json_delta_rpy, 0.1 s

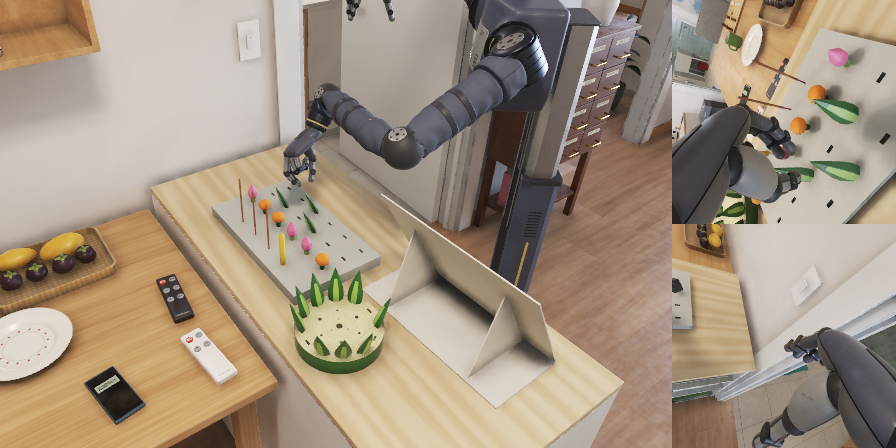R 402 -181 455, 0 0 -100, 100 0 0, 96, tips 15 -12 123, 21 106 124, 4 106 125, -13 107 122, -28 104 102. L 560 217 148, -22 27 -94, -90 -42 9, 20, tips 15 -29 125, 24 -64 125, 6 -64 125, -10 -40 66, -21 -39 59. Base. Camera 412 1485 959, 4 -80 -60, -100 -6 2

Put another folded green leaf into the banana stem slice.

{"left": {"position": {"x": -0.2, "y": 0.3, "z": -3.2}, "rotation": {"roll": -2.2, "pitch": -0.9, "yaw": 3.5}, "grip": 0.20}}
